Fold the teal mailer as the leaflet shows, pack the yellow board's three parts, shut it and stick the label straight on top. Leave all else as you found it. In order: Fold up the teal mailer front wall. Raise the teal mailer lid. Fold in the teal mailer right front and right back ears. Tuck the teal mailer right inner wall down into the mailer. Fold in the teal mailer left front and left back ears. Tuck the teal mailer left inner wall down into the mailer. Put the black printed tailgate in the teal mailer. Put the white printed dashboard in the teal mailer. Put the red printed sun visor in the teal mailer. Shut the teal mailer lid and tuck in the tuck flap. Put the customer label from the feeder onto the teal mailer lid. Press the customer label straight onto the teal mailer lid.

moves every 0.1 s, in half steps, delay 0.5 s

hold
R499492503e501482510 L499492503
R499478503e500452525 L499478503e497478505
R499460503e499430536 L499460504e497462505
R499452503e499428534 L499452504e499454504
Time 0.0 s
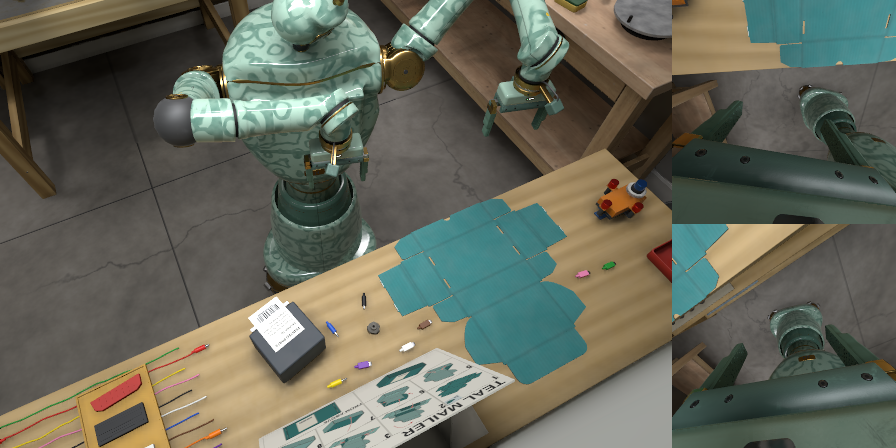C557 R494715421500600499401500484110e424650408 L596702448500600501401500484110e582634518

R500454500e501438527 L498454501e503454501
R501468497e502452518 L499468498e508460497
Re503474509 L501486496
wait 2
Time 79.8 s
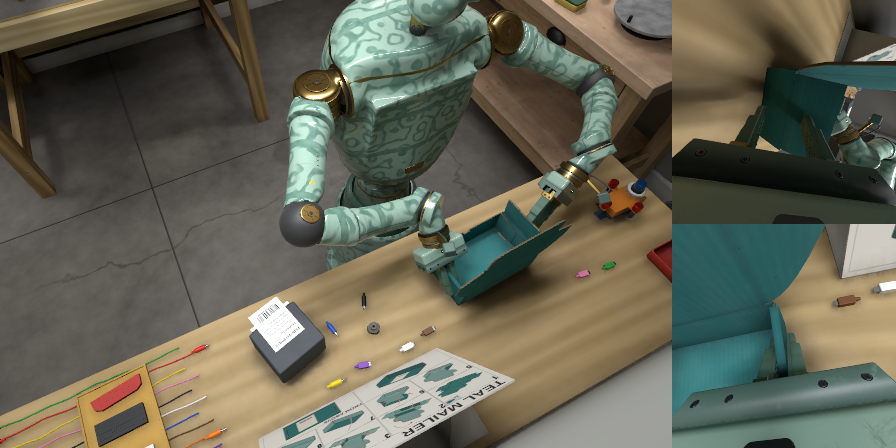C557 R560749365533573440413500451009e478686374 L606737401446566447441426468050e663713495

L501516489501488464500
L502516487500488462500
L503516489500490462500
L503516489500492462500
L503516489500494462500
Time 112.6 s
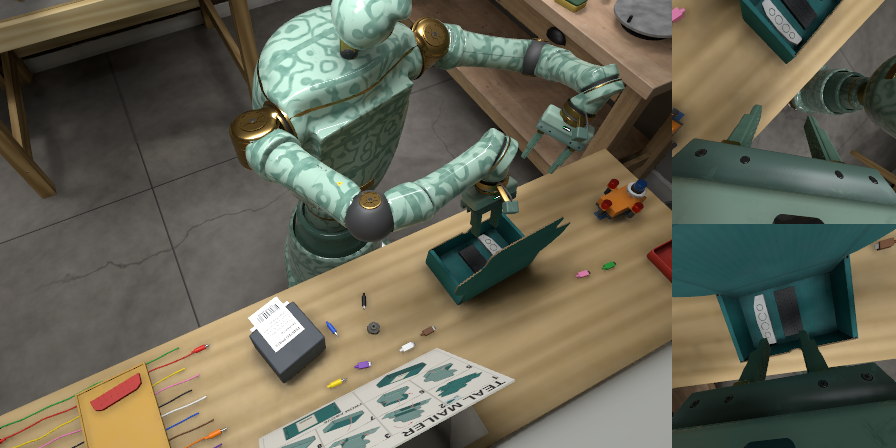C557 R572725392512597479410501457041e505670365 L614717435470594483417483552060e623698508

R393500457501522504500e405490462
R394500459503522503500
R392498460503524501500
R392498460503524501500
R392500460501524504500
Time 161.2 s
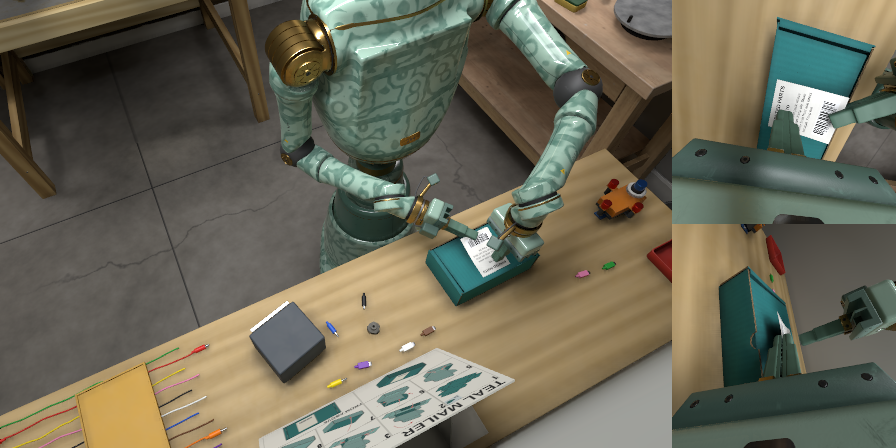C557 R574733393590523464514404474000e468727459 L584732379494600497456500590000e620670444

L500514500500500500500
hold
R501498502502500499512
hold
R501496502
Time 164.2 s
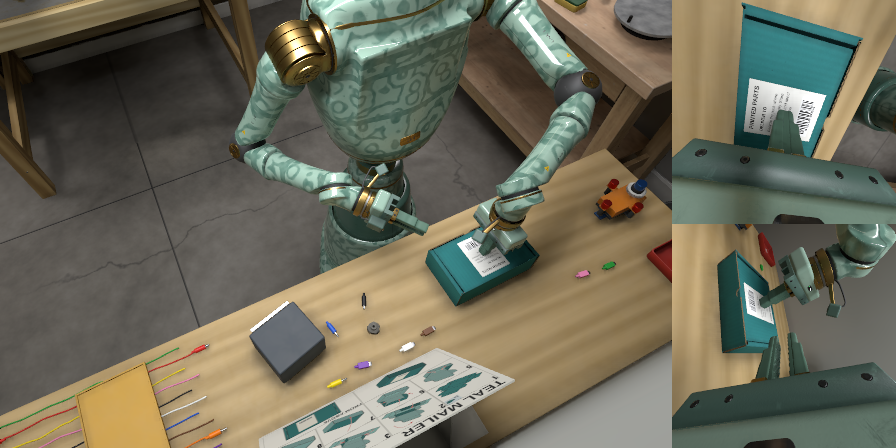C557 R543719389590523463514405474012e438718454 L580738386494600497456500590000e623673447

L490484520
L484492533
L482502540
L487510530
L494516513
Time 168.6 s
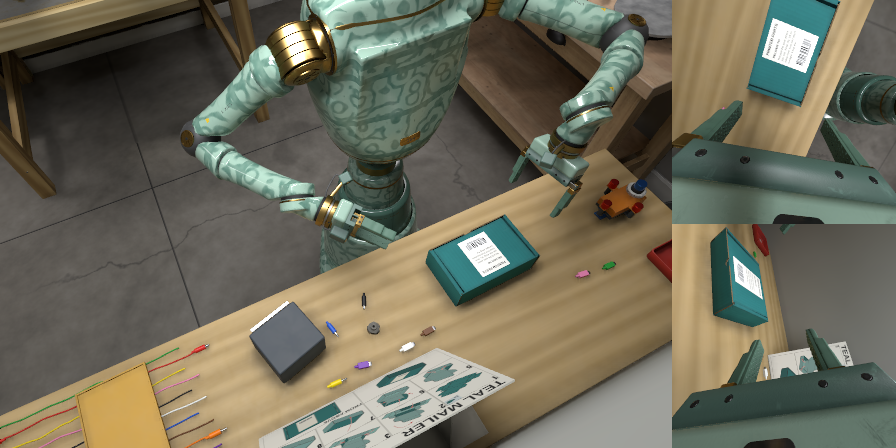C557 R523713379590523464513404474060e415699443 L603711406483597480446508584110e652662477

done
